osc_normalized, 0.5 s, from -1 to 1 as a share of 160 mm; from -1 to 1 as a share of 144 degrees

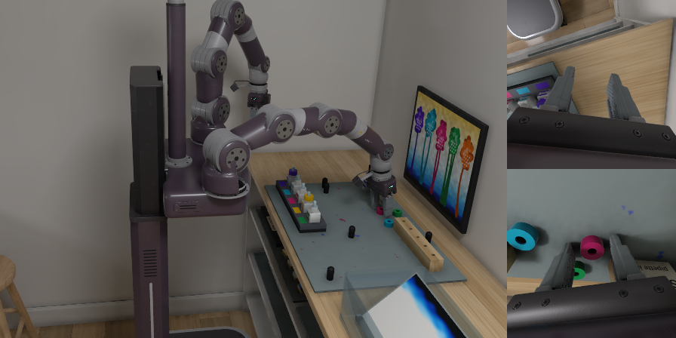R 619 5 27, 17 6 -98, -32 95 0, 50. L 256 387 204, 0 0 -100, 45 89 0, 46. Base. Camera -152 -1610 898, 18 90 -40, 98 -18 4

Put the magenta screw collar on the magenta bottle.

[-0.003, 0.004, -0.001, 0.000, 0.000, 0.000, 0.99, 0.000, 0.000, 0.000, 0.000, 0.000, 0.000, 0.01, 0.000, 0.000, 0.000]
